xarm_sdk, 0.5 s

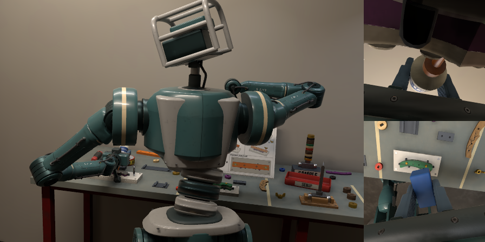R 292 -210 1026, 1 0 -100, 1 -100 0, 30. L 534 197 892, 94 -35 -1, 35 94 -1, 39. Base. Camera -1063 243 1388, 96 -18 -21, -18 -98 5
right.set_servo_cartesian([291.7, -210.5, 1026.5, -179.9, -0.7, 0.4])
right.set_gripper_position(229)
left.set_servo_cartesian([534.4, 197.4, 891.6, -133.3, 89.2, -153.9])
left.set_gripper_position(304)
base.move(0.0, 0.0, 0.0)

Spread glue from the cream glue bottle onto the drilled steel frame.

right.set_servo_cartesian([291.8, -210.3, 1026.7, -180.0, -0.7, 0.4])
right.set_gripper_position(162)
left.set_servo_cartesian([533.4, 197.6, 887.6, -129.9, 89.2, -150.6])
left.set_gripper_position(252)
base.move(0.0, 0.1, 0.0)
